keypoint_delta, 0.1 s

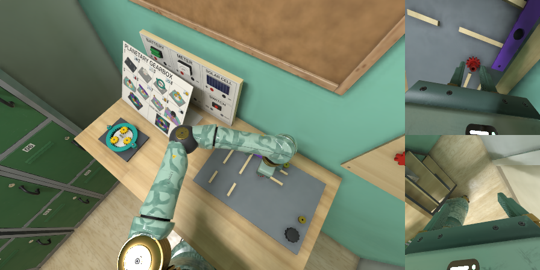R 498 590 -454, 0 100 0, 46 0 -89, 110. L 208 709 202, -1 100 0, 49 1 87, 34. Camera 776, -4 89 45, 100 4 0

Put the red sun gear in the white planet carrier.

R500500500 L507506499502499502502500502
